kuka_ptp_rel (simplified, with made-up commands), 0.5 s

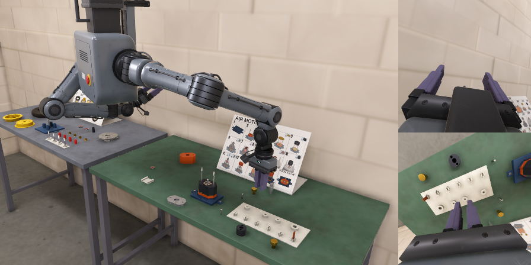R joints 80 79 -102 87 -67 0 89, 393 -568 1011, 0 1 -100, -15 99 1, 15. L joints -52 -6 1 138 -7 35 -4, 328 233 1246, 86 0 51, 0 -100 0, 94. Torso joints 587. Base. Camera -401 -1396 1640, 49 80 -35, 85 -52 2

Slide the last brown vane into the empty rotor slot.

R: PTP_REL {A1 -5.64, A2 -14.75, A3 -8.48, A4 -39.01, A5 9.07, A6 18.52, A7 -25.39}
L: PTP_REL {A1 0.08, A2 0.03, A3 0.06, A4 -0.29, A5 0.00, A6 0.22, A7 0.02}
SET_torso({t1 1.8})
